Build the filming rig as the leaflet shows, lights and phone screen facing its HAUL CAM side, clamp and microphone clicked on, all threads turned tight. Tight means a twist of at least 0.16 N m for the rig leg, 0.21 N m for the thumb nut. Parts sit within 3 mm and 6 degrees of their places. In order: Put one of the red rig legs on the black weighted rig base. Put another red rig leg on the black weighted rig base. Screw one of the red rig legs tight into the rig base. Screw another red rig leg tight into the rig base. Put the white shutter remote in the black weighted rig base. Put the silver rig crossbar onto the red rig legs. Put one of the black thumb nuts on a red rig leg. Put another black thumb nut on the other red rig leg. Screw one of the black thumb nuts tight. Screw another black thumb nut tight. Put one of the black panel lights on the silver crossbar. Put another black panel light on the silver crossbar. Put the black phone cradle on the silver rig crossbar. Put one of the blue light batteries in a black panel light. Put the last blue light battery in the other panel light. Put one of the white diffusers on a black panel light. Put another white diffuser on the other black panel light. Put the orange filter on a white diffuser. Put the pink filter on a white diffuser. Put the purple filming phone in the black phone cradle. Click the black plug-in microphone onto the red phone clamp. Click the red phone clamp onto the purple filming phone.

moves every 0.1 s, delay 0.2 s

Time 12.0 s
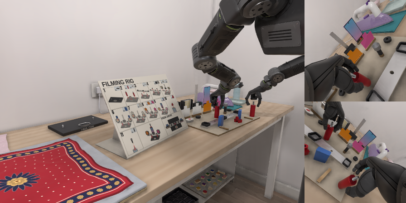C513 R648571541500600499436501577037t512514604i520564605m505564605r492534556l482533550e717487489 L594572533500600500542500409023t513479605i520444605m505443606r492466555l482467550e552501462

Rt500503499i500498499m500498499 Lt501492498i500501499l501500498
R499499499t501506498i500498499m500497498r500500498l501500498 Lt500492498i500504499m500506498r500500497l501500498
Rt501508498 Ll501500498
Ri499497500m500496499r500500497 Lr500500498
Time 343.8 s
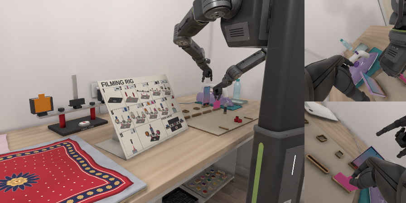C513 R606569575501600500435501576000t513533604i515544606m506537559r492534552l482533547e684482559 L594541597500600500424500436061t513510603i513411604m505463562r491466555l481466549e538474523

R500452498e511472506
R500440498e515467505
R500432499r499501499l500501499e517464503
R502430500500501500500e516464501
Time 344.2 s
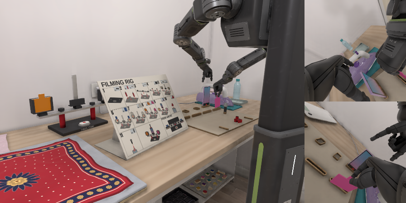C513 R606558575500600500435500576000t513533604i515544606m506537556r492534550l482534545e687475560 L594541597500600500423500436061t513510603i513411604m505463562r491466555l481466549e538474523

R510432503500503500500
R520436508500505500500
R532442514500508500500
R539449518500509500500
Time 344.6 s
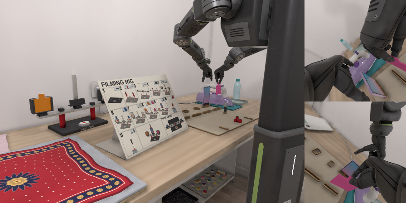C513 R608536576500600500437500577000t513533604i515544606m506537555r491535549l482535545e695464559 L594541597500600500424500436061t513510603i513411604m505463562r491466555l481466549e538474523

R538458517500509500500
R532468514500508500500
R520480508
hold
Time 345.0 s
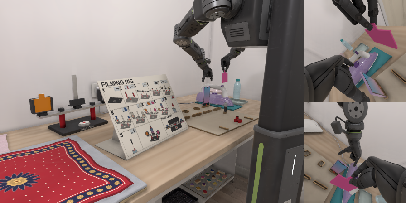C513 R620520582500600500444499583000t512533604i515544606m506537555r491535549l482535545e707456551 L594541597500600500424500436061t513510603i513411604m505463562r491466555l481466549e538474523

hold
hold
hold
hold
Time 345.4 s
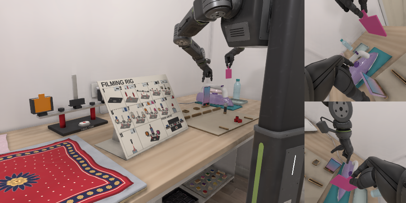C513 R623517584500600500447500585000t512533604i515544606m506537555r491535549l482535545e709456549 L594541597500600500424500436061t513510603i513411604m505463562r491466555l481466549e538474523

Rt502508498r500501499
hold
R499499498
hold
hold
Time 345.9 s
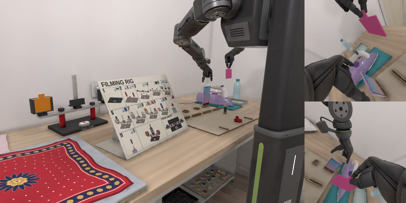C513 R623517584500600500447500585000t513534605i515544606m506537555r491535549l482535544e709456549 L594541597500600500424500436061t513510603i513411604m505463562r491466555l481466549e538474523

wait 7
Rt503508497
hold
hold
hold
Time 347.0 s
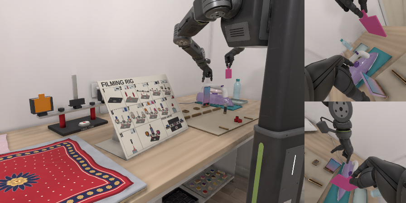C513 R623517584500600500447500585000t513534605i515544606m506537555r491535549l482535544e708456549 L594541597500600500424500436061t513510603i513411604m505463562r491466555l481466549e538474523

hold
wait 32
L500513496e505514496
L500526494e510527493
L500537494e516535491
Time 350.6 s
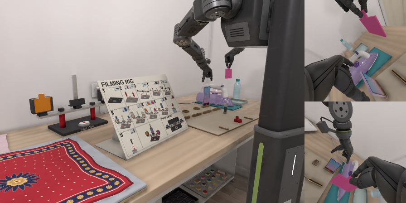C513 R623517584500600500447500585000t513534604i515544606m506537555r491535549l482535544e708456549 L594541597500600500424500436061t513510603i513411604m505463562r491466555l481466549e538474523

L499537496t500492502i500503501l501501501
L499526497t500490502i500508502
Lt500491501i500511501l501501501
Lt500495500i500505500
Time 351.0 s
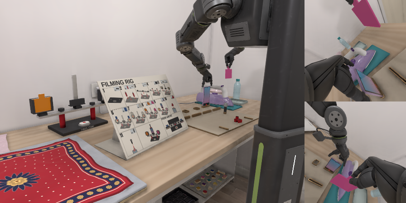C513 R623517584500600500447500585000t513534604i515544606m506537555r491535549l482535544e708456549 L594553596500600499423500436056t513506604i513413604m505463562r491466555l482467549e543484521

Lt500499500i500501500
L499500498t500488501i500510502m500501499r500500499l500500499
Lt501476501i501524502m500500497r500500497l500500498
Lt502469498i502532499m500500497
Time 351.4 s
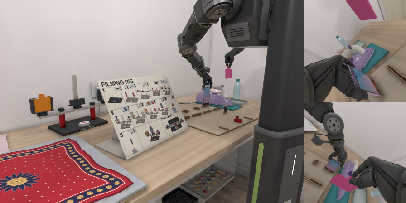C513 R623517583500600500447500585000t513534604i515544606m506537555r491535549l482535544e708456549 L594555596500600500424500436046t513500605i513419605m505463562r491466555l482467550e544485520

Lm500500497l501500498
Lt502469498m500500497r500500498l501499498
L499498498t501469498r500500498
L499485498m500500497r500500498l500500498
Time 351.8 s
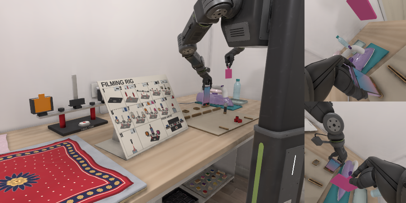C513 R623517584500600500447500585000t513534604i515544606m506537555r491535549l482535544e708456549 L594554596500600500424500436045t513500605i513422606m506463557r492466552l482466547e544485520

L497469497
L489452494m500500498r500500498l500500498
L476444490500501500500
L460448484500502500500t502469498m500499498r500499498e448470491
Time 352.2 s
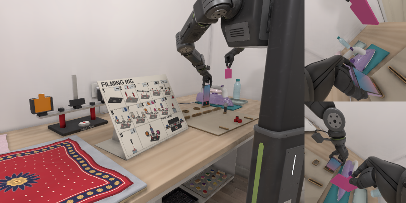C513 R623517584500600500447500585000t513534604i515544606m506537555r491535549l482535544e708456549 L592545596500600500424500436045t512500605i513422606m506463555r492466550l482466544e538481521

L447457479500503500500
L439465476499504499500
L436469475499504499500
L435470475499504499500
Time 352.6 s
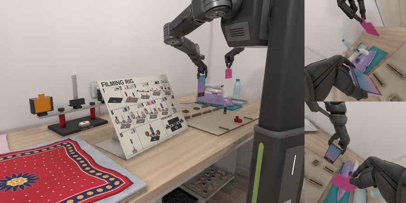C513 R623517584500600500447500585000t514534604i515544606m506537555r491535549l482535544e708455549 L578533591499600501422500438045t512500605i513422606m506462553r492466548l482466544e520472516

L435471474499504500500e456486467
L435471474499504500500e460486466
L435470474500504500500e464485467
L435470475500504500500e468487466
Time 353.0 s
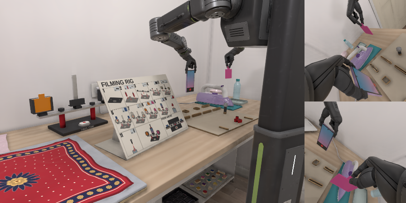C513 R623517584500600500447500585000t514534604i515544606m506537555r491535549l482535544e709455549 L557523583500600500419500441045t512500605i513422606m506462553r492466548l482466544e504468505

L434471475499504500500e472488466
L435471475499504500500e476489468
L435471475499504500500e479489469
L436471475e482489472
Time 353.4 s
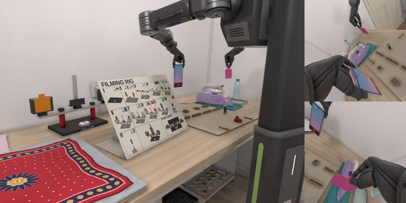C513 R623517583500600500447500585000t514534604i515544606m506537555r491535549l482535544e709455549 L536514575500600500417500444045t512500605i513422606m506462553r492466548l482466544e494464493

L438472476500503500500e485488475
L446475479500503500500
L456479483500503500500
L472486488
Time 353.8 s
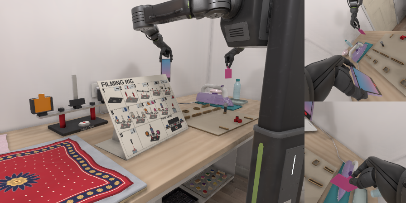C513 R623517583500600500447500585000t514534604i515544606m506537555r491535549l482535544e709456549 L516506568500600500415500447045t512500605i513422606m506462553r492466548l482466544e488460484

hold
L495497497
hold
hold
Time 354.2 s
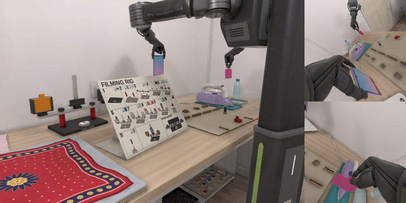C513 R623517583500600500447500585000t514534604i515544606m506537555r491535549l482535544e709456549 L509502565500600500414500449045t512500605i513422606m506462553r492466548l482466544e487459481

Lt503469498i501529499r500499499l500499499
hold
hold
L501499499
L502499500
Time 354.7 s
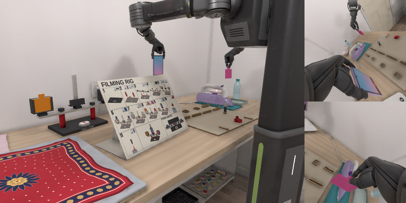C513 R623517583500600500447500585000t514534604i515544606m506537555r491535549l482535544e709456549 L508502565500600500414500449045t514500605i512422606m506462553r492465547l482465543e487459481

hold
L501499499
hold
hold
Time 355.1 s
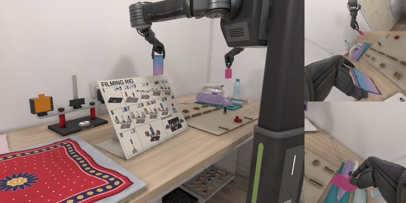C513 R623517583500600500447500585000t514534604i515544606m506537555r491535549l482535544e709456549 L509503565500600500414500449045t514500605i512422606m506462553r492465547l482465543e487459482

B500503502
B501510506
Lt500468498r500499499 B502521513
B503533521
B503544528
